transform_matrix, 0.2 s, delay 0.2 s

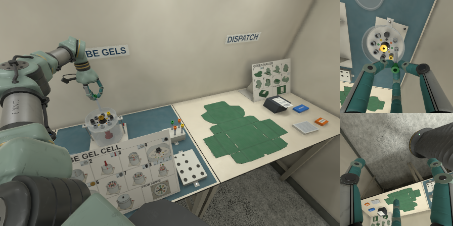R 308 -460 1346, 0 0 -100, 0 100 0, 142, tips 0 -82 147, 71 41 147, -71 41 147. L 404 713 1140, 0 1 -100, -11 99 1, 12, tips 0 12 146, 13 -8 146, -13 -7 146. Base. Head 33 40. Camera 96 47 1549, 64 41 -65, 54 -84 0
right matrix: -1.000 0.001 -0.002 0.308 0.001 1.000 0.001 -0.460 0.002 0.001 -1.000 1.346; gripper: 0.142; thumb: 0.000 -0.082 0.147; index: 0.071 0.041 0.147; middle: -0.071 0.041 0.147
left matrix: -0.994 -0.114 -0.004 0.404 -0.114 0.993 0.006 0.713 0.003 0.007 -1.000 1.140; gripper: 0.012; thumb: 0.000 0.012 0.146; index: 0.013 -0.008 0.146; middle: -0.013 -0.007 0.146
base: 0.000 0.000 0.000
head: 0.572 0.701

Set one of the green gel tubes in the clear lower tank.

right matrix: -1.000 0.001 -0.001 0.308 0.001 1.000 0.002 -0.459 0.001 0.002 -1.000 1.346
left matrix: -0.993 -0.115 -0.001 0.403 -0.115 0.993 -0.001 0.713 0.001 -0.001 -1.000 1.117; gripper: 0.000; thumb: 0.000 0.002 0.141; index: 0.001 0.000 0.139; middle: 0.002 0.001 0.137
